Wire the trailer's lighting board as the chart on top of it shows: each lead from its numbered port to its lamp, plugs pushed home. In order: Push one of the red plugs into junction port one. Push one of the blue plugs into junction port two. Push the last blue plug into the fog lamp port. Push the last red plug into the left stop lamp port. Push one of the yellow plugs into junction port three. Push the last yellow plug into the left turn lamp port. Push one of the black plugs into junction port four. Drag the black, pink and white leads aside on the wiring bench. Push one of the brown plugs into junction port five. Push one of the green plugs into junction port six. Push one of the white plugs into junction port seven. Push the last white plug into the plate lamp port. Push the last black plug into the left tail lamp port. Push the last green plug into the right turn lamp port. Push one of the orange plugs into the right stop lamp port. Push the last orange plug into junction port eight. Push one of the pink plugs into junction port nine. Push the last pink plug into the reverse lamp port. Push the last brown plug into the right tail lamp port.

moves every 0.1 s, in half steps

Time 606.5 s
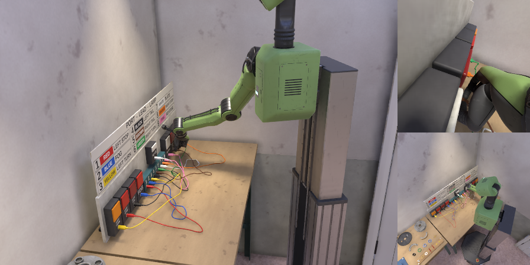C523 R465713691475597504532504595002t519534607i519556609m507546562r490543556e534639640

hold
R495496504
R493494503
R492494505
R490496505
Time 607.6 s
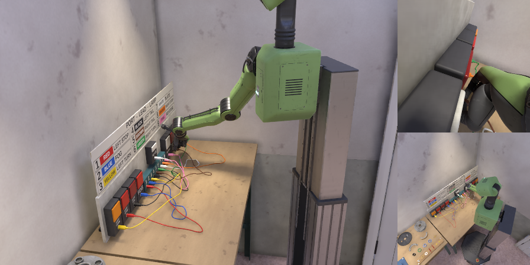C523 R465713691475597504533505594001t520534607i518556609m507546562r490543556e533639640

R486496510
R483494515
R482494517
R480494516499502502500t502522486i505480484
R479494515
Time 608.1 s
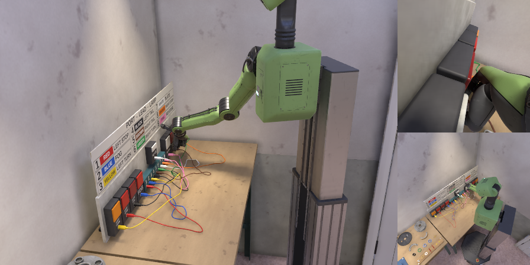C523 R464713692475597504532505594001t517534607i518556609m507546562r490543556e531638640

R480494513
hold
hold
hold
R495498504t503512494i503488493
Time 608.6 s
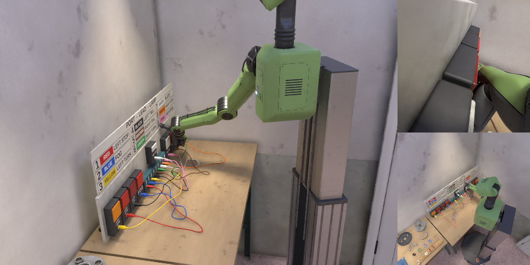C523 R463712692475597503533505594001t515535606i518556609m507546562r490543556e530637640

R497500501500500500500t501500500i500499500
R500500500t500498500i500501500
R500498500500500500500t500497500i500503500
R507488497503500499500t500495501i500504500
R517472496508500498500t500493500i499510499m500499503r500499502
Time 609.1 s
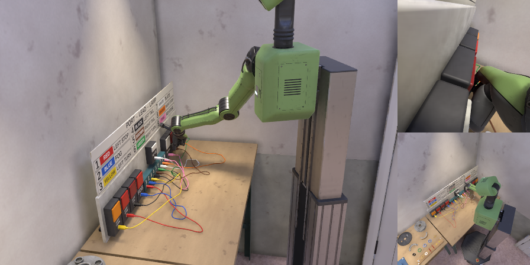C523 R463710692475597505533503594007t515530607i518560610m507546562r490543556e532638641

R532446494514500497500t500487500i498516498m500498507r500499505
R545428493518498495500t501490499m500498507r500499505
R564424493521484482500m500499507r500499505
R580430493526468467500m500500505r500499505
R587446489523456456500m500500504r500498504
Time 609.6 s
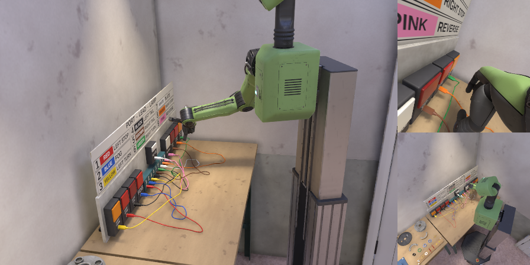C523 R481692691489597521515480597025t516519606i516575608m507543572r490541564e552633653

R587462481520450449500r500499503
R590476469515448446500
R589484459511448445500
R583492455508454450500
R571496455503462457500
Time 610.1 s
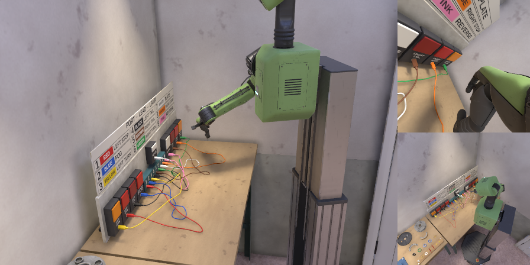C523 R505686682521591535459475588025t516519606i516575608m507543574r490540566e569618664

R557498462501470468500
R539500472500480477500
R521502485499490487500
hold
hold
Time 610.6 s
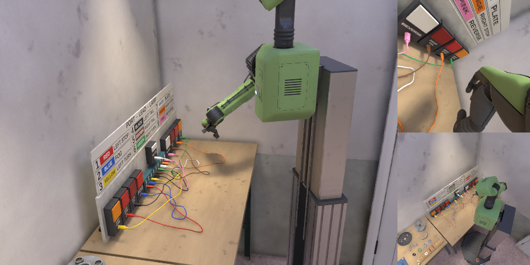C523 R513685678529588538445482582025t516519606i516575608m507543574r490540566e573612667

hold
hold
hold
hold
hold
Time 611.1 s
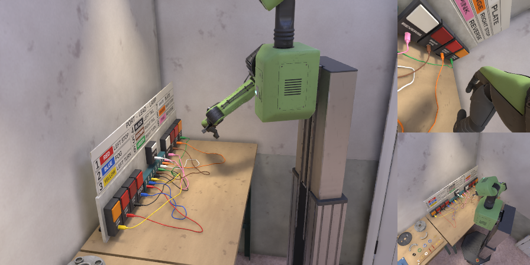C523 R513685678529588538445482582025t516519606i516575608m507543574r490540566e573613667

hold
hold
hold
hold
hold
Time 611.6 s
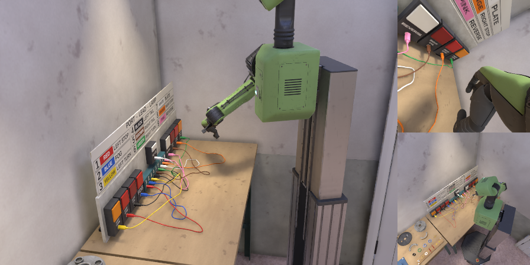C523 R513685678529588538445482582025t516519606i516575608m507543574r490540566e573613667

done
